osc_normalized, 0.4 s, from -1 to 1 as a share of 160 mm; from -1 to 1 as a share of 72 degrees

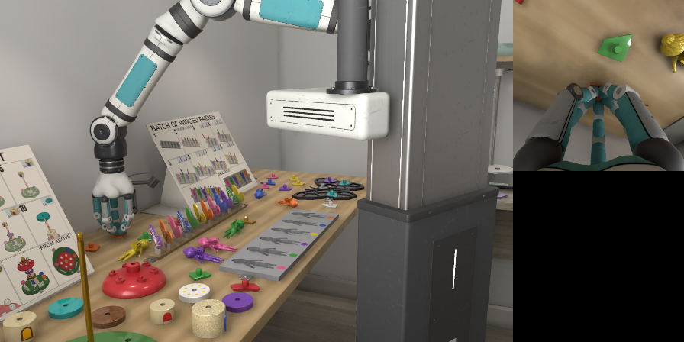R 484 455 23, 0 0 -100, -11 99 0, 9, tips 0 -12 146, 11 -4 146, 7 10 146, -8 11 146, -12 -4 146. Base. Camera -652 801 407, 81 -55 -21, -57 -82 -2

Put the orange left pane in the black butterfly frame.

[0.008, -0.394, 0.292, 0.004, 0.004, 0.026, 1.00, 0.000, 0.017, -0.011, -0.024, 0.010, -0.021, -0.016, -0.021, -0.020, 0.014, -0.024, -0.021, 0.024, 0.007, -0.021, 0.000, 0.000, 0.000]
